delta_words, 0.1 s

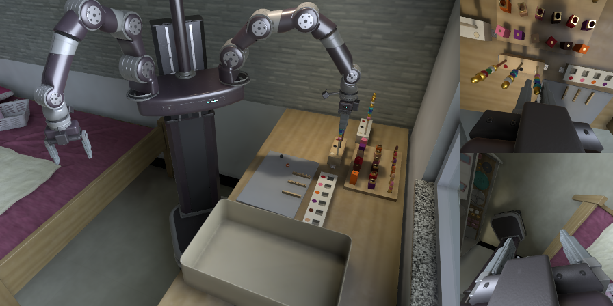R -555 650 901, 0 100 0, -97 0 -26, 94. L 441 749 1198, 2 100 0, -42 1 -91, 22. Base. Camera 951, -3 59 81, 100 4 0

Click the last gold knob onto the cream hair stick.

R right 0 tipaway 0 L up 1 near 1 tipaway 0 open 3 B500500500
